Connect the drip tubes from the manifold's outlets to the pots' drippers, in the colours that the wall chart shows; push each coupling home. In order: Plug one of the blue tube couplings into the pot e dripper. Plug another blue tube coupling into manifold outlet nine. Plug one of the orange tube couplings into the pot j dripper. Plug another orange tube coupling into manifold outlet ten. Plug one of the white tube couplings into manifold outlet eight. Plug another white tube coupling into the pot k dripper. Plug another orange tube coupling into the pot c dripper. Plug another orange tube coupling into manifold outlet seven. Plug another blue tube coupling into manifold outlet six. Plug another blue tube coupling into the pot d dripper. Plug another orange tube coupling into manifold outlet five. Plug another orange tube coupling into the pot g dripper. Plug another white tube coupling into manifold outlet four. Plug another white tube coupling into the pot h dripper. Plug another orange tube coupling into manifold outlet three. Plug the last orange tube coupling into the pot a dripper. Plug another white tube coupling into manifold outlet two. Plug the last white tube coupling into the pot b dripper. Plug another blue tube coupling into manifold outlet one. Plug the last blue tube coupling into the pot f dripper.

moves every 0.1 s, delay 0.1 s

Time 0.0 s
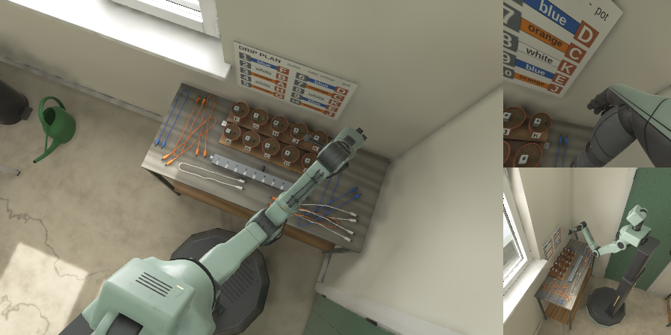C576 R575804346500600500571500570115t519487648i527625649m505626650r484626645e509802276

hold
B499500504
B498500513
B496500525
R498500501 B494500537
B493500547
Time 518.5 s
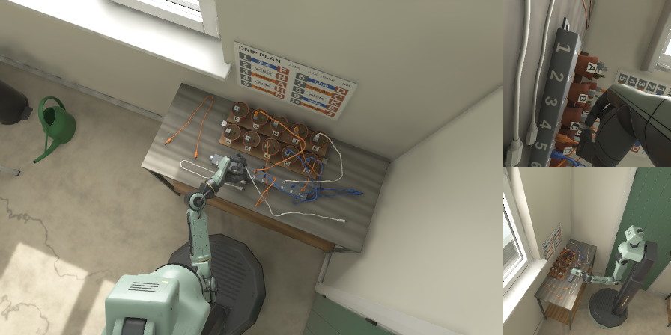C576 R495859343593534512492487599000t524542629i525567631m508554576r486551567e452860223

R500502501500499500500t501507497i501493497
Rt500505498i500496498
hold
hold
R500504500497499499500
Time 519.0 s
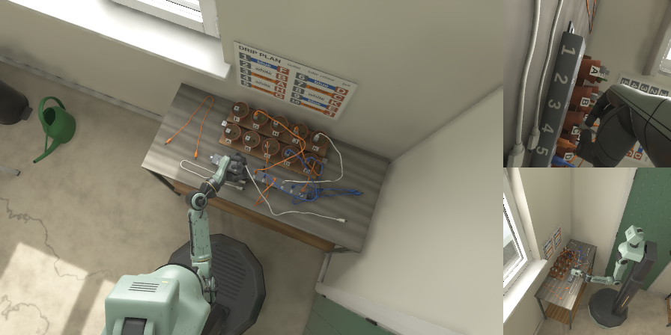C576 R495860344593534514490487599000t524542629i524568631m508554576r486551567e452860222

R500508500494498498500
R500510500495498498500
R500510500497499499500
R500509500
R500507500
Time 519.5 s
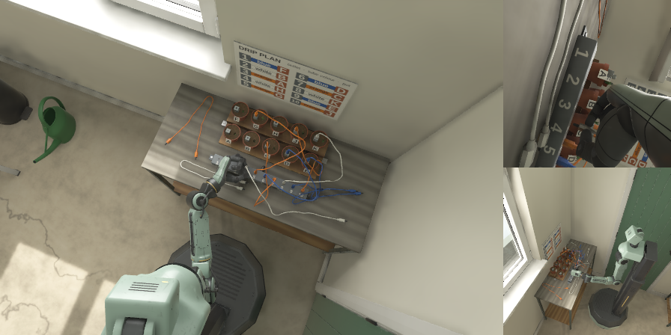C576 R495865344594533514487495599000t524542629i524568631m508554576r486551567e452860222

hold
hold
Rt501506497i501494497
Rt501507497i501493497
Rt501510495i502491495m500499501r500500501
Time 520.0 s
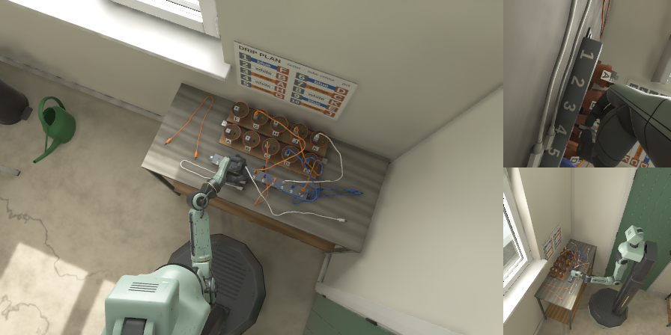C576 R495866344593533514487494599000t523542629i524568631m508554576r486551567e452860222

Rt502516492i503484491m500499502r500500502
Rt503524486i505478485
Rt504525485i505476484m500501500
R500501500i504476483m500500499r500500499
R500503500t504525484m500500499
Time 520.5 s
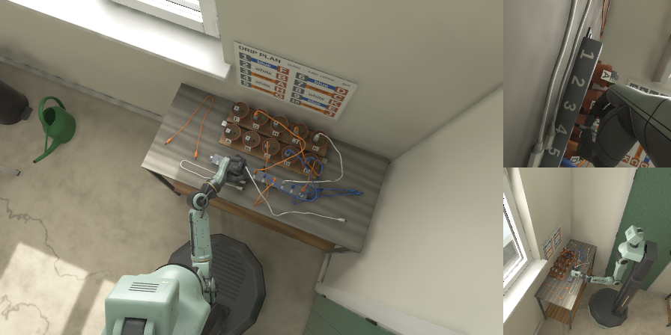C576 R495866344593533514488495599000t523543629i525567631m508554577r486551569e452860222

R501505500m500500499
R501508499
R501511499
R501513498
R501515498
